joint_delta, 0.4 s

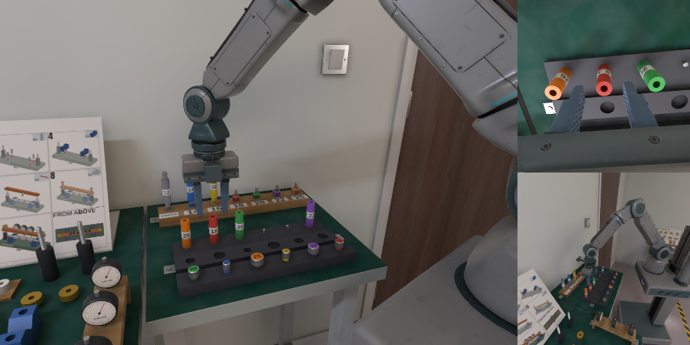R joints -15 39 10 98 -8 44 46, 553 199 84, -1 0 -100, -30 -95 0, 42. Torso joints 518. Base. Camera 12 471 392, 76 -55 -35, -59 -81 1

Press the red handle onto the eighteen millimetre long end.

R494537492505494457505500 B500500500
